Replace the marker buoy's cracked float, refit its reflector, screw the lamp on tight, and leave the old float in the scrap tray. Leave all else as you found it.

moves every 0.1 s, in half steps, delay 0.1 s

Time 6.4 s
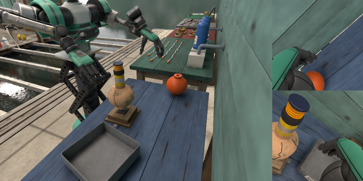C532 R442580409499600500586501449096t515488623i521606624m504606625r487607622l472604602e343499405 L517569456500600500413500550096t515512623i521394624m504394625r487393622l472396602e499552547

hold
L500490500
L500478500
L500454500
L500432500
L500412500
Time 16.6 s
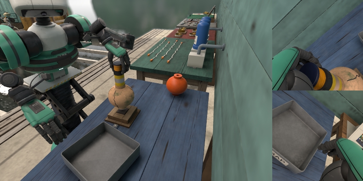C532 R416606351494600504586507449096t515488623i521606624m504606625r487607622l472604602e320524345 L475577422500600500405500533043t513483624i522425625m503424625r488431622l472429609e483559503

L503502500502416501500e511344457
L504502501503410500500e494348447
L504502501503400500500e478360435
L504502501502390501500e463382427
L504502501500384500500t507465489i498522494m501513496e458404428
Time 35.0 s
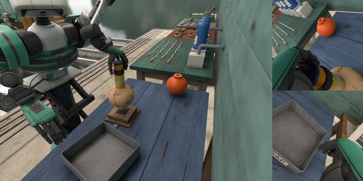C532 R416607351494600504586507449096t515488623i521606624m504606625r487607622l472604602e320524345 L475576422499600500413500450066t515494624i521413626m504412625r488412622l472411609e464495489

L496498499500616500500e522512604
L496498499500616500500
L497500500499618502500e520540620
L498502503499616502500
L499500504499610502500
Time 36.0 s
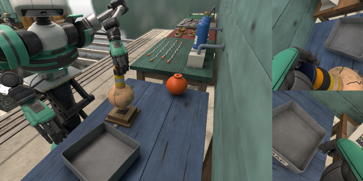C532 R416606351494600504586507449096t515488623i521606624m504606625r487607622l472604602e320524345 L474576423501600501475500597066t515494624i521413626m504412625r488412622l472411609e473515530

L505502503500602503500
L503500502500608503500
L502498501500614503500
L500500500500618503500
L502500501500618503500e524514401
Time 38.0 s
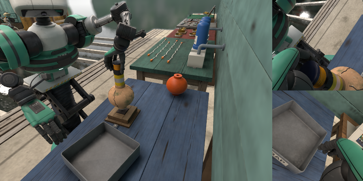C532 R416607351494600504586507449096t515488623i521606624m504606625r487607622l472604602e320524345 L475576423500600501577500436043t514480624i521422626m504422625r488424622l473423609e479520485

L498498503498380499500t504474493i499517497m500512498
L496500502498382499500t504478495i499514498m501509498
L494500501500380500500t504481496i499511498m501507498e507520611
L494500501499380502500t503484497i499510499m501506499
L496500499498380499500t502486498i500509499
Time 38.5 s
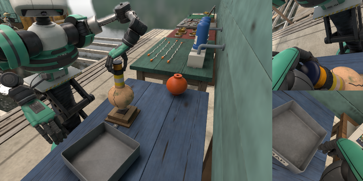C532 R416607351494600504586507449096t515488623i521606624m504606625r487607622l472604602e320524345 L475576423501600501597499522043t515481624i521422625m504424625r488429622l472427609e481521505

L496500499498382499500t501487498m500505499e472482598
L496500499498382499500t502486498
L497500498497390500500i499508499e460456563
L497500498497398500500
L497500498498406499500
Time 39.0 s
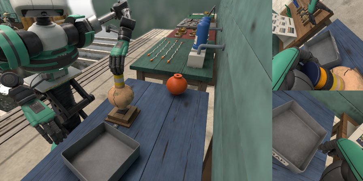C532 R416606351494600504586507449096t515488623i521606624m504606625r487607622l472604602e320524345 L474576423500600501525499597044t514483625i521423625m504424625r488429622l472427610e473514528

L497502498500414500500
L497502498500418500500e472446485
L497502498501418498500e490472476
L498502496501410498500e511494464
L500502497500402497500t504484497e521500446
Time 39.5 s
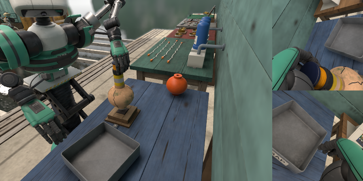C532 R416607351494600504586507449096t515488623i521606624m504606625r487607622l472604602e321524345 L474576423500600501452499588044t514483624i521423625m504424625r488429622l472427610e468504525

L502502497500394497500
L501502496501386498500
L501500496501382498500t503484497i499510498e482452377
L500500497501380498500t503483497i499511498m501506499
L501500498500382497500t503482496e476478385
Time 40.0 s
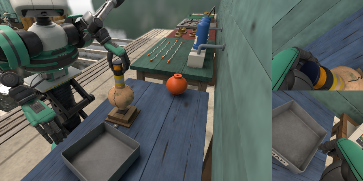C532 R416606351494600504586507449096t515488623i521606624m504606625r487607622l472604602e321524345 L475576422500600500401500512044t515482624i521423625m504423625r488429622l472427610e467496500

L503500500501382498500t503481496
L503500500501382498500i500512498m500507499e483504407
L502500501501380498500
L502500501501380498500e489516433
L502500501500384500500t502486498i499509499m501505499e491516447
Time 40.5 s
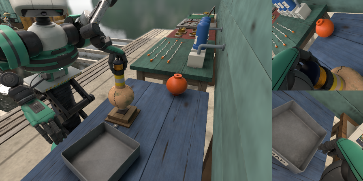C532 R416606351494600504586507449096t515488623i521606624m504606625r487607622l472604602e320524345 L475576422500600500431500428044t515482624i521423625m503424625r488429622l472427610e464497482

L502500501501402498500t501495500i500503500m500502500e480502459
L500500503501426498500t500501500i500499500m500499500r500499500l500499500e456480459
L502500501500458500500t500501500m500498500r500498500l500498500e458476470
L502500501498482499500t501501500i500498500m500498500r500497500l500497500
Lt501501500i500497500m500497500r500497500l500497500
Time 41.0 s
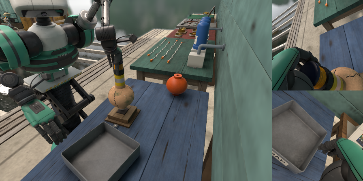C532 R416607351494600504586507449096t515488623i521606624m504606625r487607622l472604602e320523345 L475576422500600501499501400048t514484624i521421625m504422626r488428622l472426610e457495471

L502500501500500500500t501506500i500494500m500495500r500493500l500493500
Lt501509500i500493500m500494500r500487500l500488500
Lt500507500i500497500
Lt500503500i500499500r500494499
L497500500500514500500t500502500i500498500m500497500r500497499l500497500e507502507
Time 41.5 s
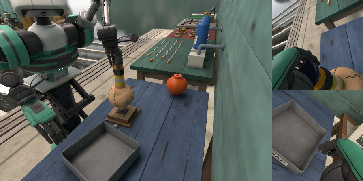C532 R416607351494600504586507449096t515488623i521606624m504606625r487607622l472604602e321524345 L476576423500600500499500400063t515493625i521415625m503415626r488414622l472413610e457495471

L498500499500538500500t500501500r500498500e511502515
L500500500500568500500
L500500500500594500500e513492536
L497498498500610500500e527498556
L497498498500614500500e536506570
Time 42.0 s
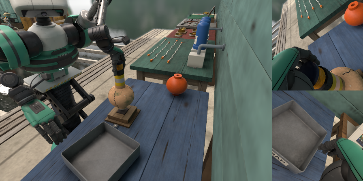C532 R416607351494600504586507449096t515488623i521606624m504606625r487607622l472604602e321524345 L476576422500600501458501409066t515494625i521413625m503413626r488412622l473412610e459494475

L498500499500616500500
L498500499500616500500
L497500500502616501500e519502597
L496498499500616503500
L496498502499616502500e521530618
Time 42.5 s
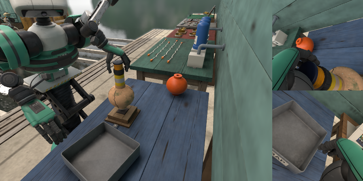C532 R416607351494600504586507449096t515488623i521606624m504606625r487607622l472604602e320523345 L475576422500600501401500488066t515494625i521413625m503413626r488412622l473412610e466495496

L496500502499616502500
L498500503499612502500e517556610
L500502503499606502500
L500500503499602502500
L502500501499596502500
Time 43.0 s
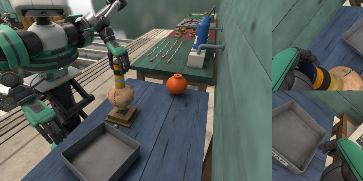C532 R416606351494600504586507449096t515488623i521606624m504606625r487607622l472604602e320524345 L474576422500600501443500582066t515494625i521413625m503413626r488412622l473412610e472510526

L502500501499594502500e522580531
L502500501500594503500e532596513
L502502504500598503500e535594493
L503500502500604503500
L503500502500610503500
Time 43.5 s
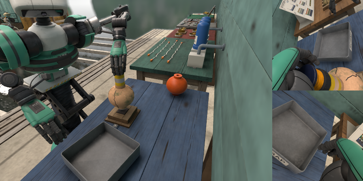C532 R416606351494600504586507449096t515488623i521606624m504606625r487607622l472604602e320523345 L474576423501600501524499597066t515494625i521413625m503413626r488412622l473412610e478529528

L502500501500614503500
L502500501500618503500e526516408
L502500501500618503500
L503500500502618501500e512502393
L503500500500618500500e503492392
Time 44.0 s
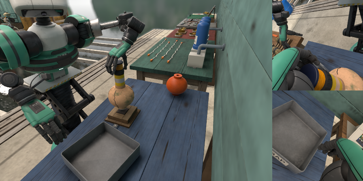C532 R416607351494600504586507449096t515488623i521606624m504606625r487607622l472604602e321524345 L475576424500600500595500532066t515494625i521413625m503413626r488412622l473412610e484534506

L501500498501618498500
L501500498503616500500e489490401
L504500498503616500500e481470413
L504500498501608498500t500495500i500505500m501505500r500505500l500502499e472432433
L503498500502590497500t500490500i500511500m501511500r500510500l500507499e467424450
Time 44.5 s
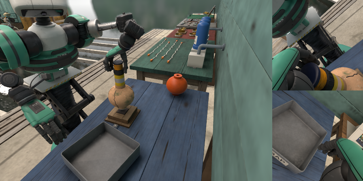C532 R416607351494600504586507449096t515488623i521606624m504606625r487607622l472604602e321524345 L475576423499600500577501437066t515494625i521413625m504413626r488412622l473413610e481527484

L502496501502562497500t500489500i500512500m500512500r500512500l500508499e473442469
L500496503501530498500t500497500i500501500m500501500r500506500
L500498503500498500500t501487498i500506499m500503499r500505500l499504499
L502498501500466500500t502473494i499513498m500506498e502496511
L499500502500436500500t503464489i499519496m500510497l500502500
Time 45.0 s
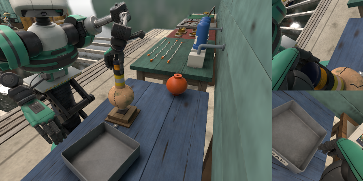C532 R416607351494600504586507449096t515488623i521606624m504606625r487607622l472604602e321523345 L475576423500600500553500415045t515483624i521423625m504423625r488425622l472423609e478520481

L498498503501408498500t503467490i499518496e511498547
L497498505501390498500t504468491i499520496m500511498r500504500l500504500
L497500505498382499500t504472493i499518497m501510498e513494585
L497500505498380499500t504477494i499515497m501509498e514510601
L496500502498380499500t503481496i500512498m501506499
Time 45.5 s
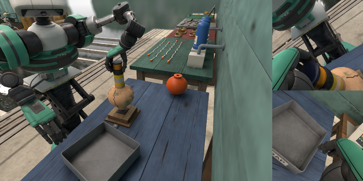C532 R416607351494600504586507449096t515488623i521606624m504606625r487607622l472604602e321523345 L475576423501600500599499484043t514481624i521423625m504424625r488430622l472428609e481520498

L496500502499382502500t503485497i500510498m500505499e497504608
L497500500500382500500t503487498i500508499
L496500499498382499500t503488498m500504499e472478601
L496500499498382499500t503487498i499509499m500505499
L496500499498386499500t503484498i499510499e457454570
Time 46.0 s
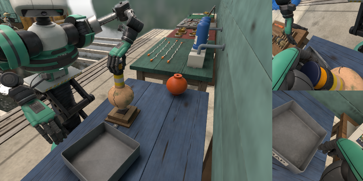C532 R416607351494600504586507449096t515488623i521606624m504606625r487607622l472604602e321524345 L475576423501600501565499576044t515483624i522423625m504424625r488430622l472428609e477517522

L497500498498394499500t503482497
L497502498498402499500e447420516
L495502497498412499500
L497502498500418500500t503483497e428390463
L498502499500422500500e426398449
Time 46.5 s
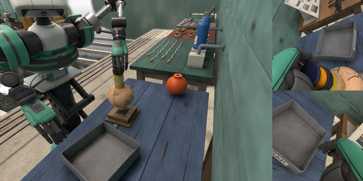C532 R416607351494600504586507449096t515488623i521606624m504606625r487607622l472604602e321524345 L474575423500600500485500599044t514483624i521424625m503424625r488430622l472428609e463497525

L500502500501422498500t504484497e441424448
L498502499501418498500e470460452
L498502499501414498500t504485498e499486453
L501504498501402498500e523506440
L502502497501392498500e540522423
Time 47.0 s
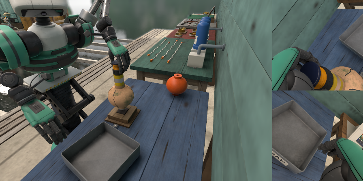C532 R416607351494600504586507449096t515488623i521606624m504606625r487607622l472604602e321524345 L474575422500600500429500571044t515482624i521423625m503424625r488430622l472428609e456487516

L501502496501384498500e551536408
L500502497501382498500e536530398
L500502500501382498500
L500502500501382498500
L501502498500382500500e485508408
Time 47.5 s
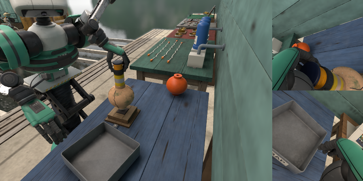C532 R416606351494600504586507449096t515488623i521606624m504606625r487607622l472604602e321523345 L475575422500600500404500470044t515482625i521423626m503424625r488430622l472428609e463493489

L503502500500382500500t502486498i499509499m501504500
L502502501501382498500
L502502501501386498500
L502502501501404498500t502487498e493514461
L500502503500426500500t502488498e463484462
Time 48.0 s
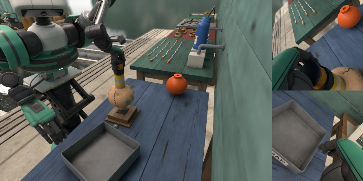C532 R416607351494600504586507449096t515488623i521606624m504606625r487607622l472604602e321523345 L475575422500600500473500404044t515482625i521423626m504424626r488430622l472428609e462498474

L502496501500456500500e460476474
L500492500t502488498i500508499
L502488501t501488498m500503499
L502486501t501489498
hold
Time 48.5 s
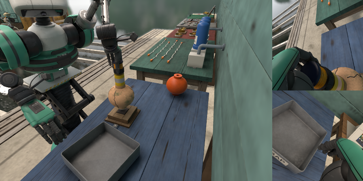C532 R416607351494600504586507449096t515488623i521606624m504606625r487607622l472604602e321523345 L475574423500600501499501400044t516483624i521423626m504424626r488430622l472428609e456494471

hold
Lt501486498i499509498m501504499
Lt501485498
hold
Lt501484497i500510498
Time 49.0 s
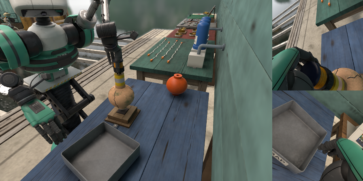C532 R416607351494600504586507449096t515488623i521606624m504606625r487607622l472604602e321523345 L475573423500600501499501400044t516483624i521423625m504424626r488430622l472428609e456494471

Lt500484497
hold
L502498501i499510499
hold
hold
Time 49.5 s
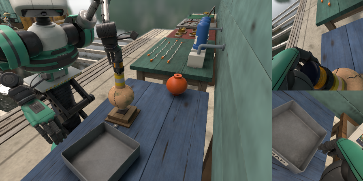C532 R416607351494600504586507449096t515488623i521606624m504606625r487607622l472604602e321523345 L476573423500600501499501400044t515482624i521423625m504424626r488430622l472428609e457494471

hold
L497484500t502486498m500505499
R502498501t500502501i500498501m500497500r500497500l500498501 L500468503500502500500e504496515
R512494504500498500500t500508501i500492501m500492500r500492500l500494503 L508466516500512500500
R529490508500494500500t500507501i500492501m500499500r500495500l500496502 L518478530500524500500
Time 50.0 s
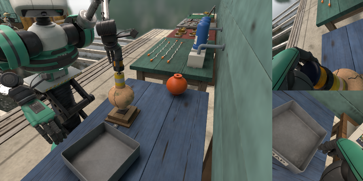C532 R416606351494600504586507449096t515488623i521605624m504606625r487606622l472604603e321524345 L476570423500600501499501400044t515482624i521423625m504424626r488430622l472428609e457494472

R552484513498492499500t500511502i500494501m500496500r500493500l500495503 L524500539500532500500e521496547
R566478515498490496500t500502500i500499500r500498500l500503498e532670469 L527520541500534500500e533508550
R580474515498488496500t500503500i500497500m500495500r500496500l501500500e561696480 L529534543500534500500
R592470519498486496500t500500499m500495500e596676493 L530536544500536500500
R601468528498484496500t500509501i500497501m500497500l500495503e623632499 L531536546500538500500t500487498i500509499
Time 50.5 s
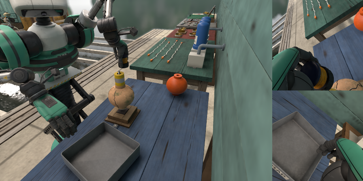C532 R429602353495600503589506455084t515499625i521596626m504598625r488597622l472600604e327554339 L481572432500600500473500404044t516482624i521423625m504424626r488430622l472428609e462493484

R601468530500484497500t500499500i500501500m500499500l500499501 L530536548500540500500
R600466535498484496500t500498500i500501500m500499500l500498501 L530538548500540500500e524516559
R597464540498482496500i500500499l500498501 L530536548500538500500e536534570
R587464550499482494500 L530538548500538500500e541550576
R580464560499482494500e599502516 L530538548500538500500e539556580
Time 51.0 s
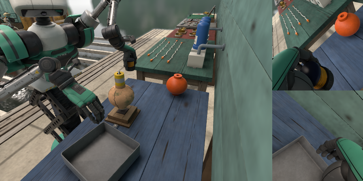C532 R455594361497600501595503469080t515500625i521594626m504595625r488595622l472596607e359576340 L489581444500600500442500418044t515482624i522423626m504424626r488430622l472428609e468497499

R569462572500482497500e592490516 L528538547500538500500e534562583
R558460581500480497500e586486520 L529536545500538500500e524566586
R544464590500482497500 L528536547500540500500e517574590
R532464596500482497500 L530536548500540500500t501488498m500504499e505574592
R520464600501482498500 L531536546498538499500e495578593
